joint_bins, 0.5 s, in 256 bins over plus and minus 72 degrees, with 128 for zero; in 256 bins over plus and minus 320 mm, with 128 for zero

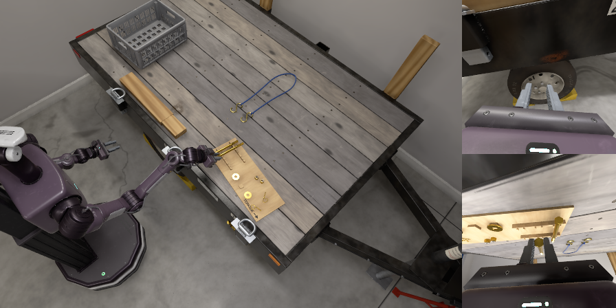R joints 40 -6 4 77 35 -67 150, 743 -276 824, 69 -13 -71, 18 98 0, 18. L joints -41 22 -5 114 10 -8 5, 422 268 616, 91 -3 -41, -12 -97 -21, 30. Torso joints 560. Base. Camera 229 -845 2246, 35 33 -88, 73 -68 4

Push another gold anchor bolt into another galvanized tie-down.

129 128 127 128 130 128 127 1 127 129 129 130 128 127 128 70 146 128 128 128
